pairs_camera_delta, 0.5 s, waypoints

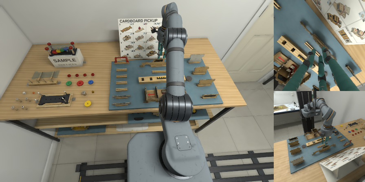R 177 -255 929, 1 55 83, -6 -83 55, 28. Base. Camera 775, 0 -54 -84

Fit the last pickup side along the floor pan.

position x=+0 y=-2 z=+11 rotation rx=+0.7 ry=-0.3 rz=+0.1
